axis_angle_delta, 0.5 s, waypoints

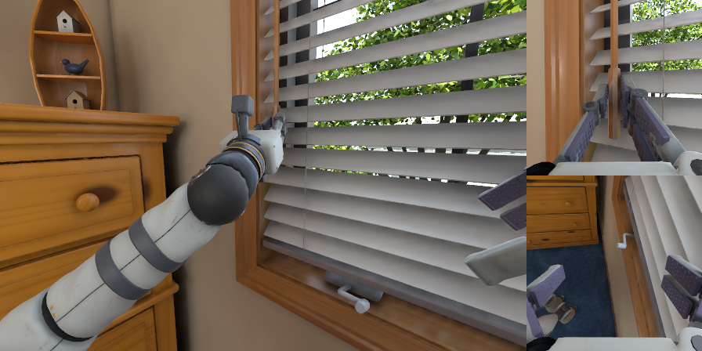R 321 -233 1130, 60 32 -73, 58 -81 12, 120. L 594 -75 1245, 83 -40 39, -44 -90 1, 15. Camera 143 -9 1220, 98 -10 -17, -10 -100 0

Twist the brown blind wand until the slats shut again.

right position: 0.0 0.0 0.0
left position: 0.1 -0.3 -0.1; rotation: 0.01 0.01 1.00 22.6; gripper: 1.1
